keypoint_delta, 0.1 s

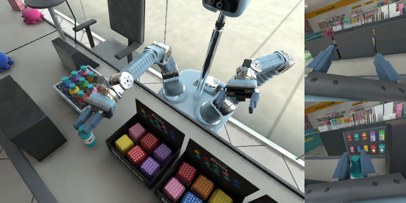R -218 509 292, -45 -1 -89, -89 0 45, 27. L 275 500 368, -52 -5 -85, -79 41 46, 94. Camera 1561, 0 79 61, 100 0 0

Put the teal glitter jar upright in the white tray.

R518483547471503515519503492 L500500501
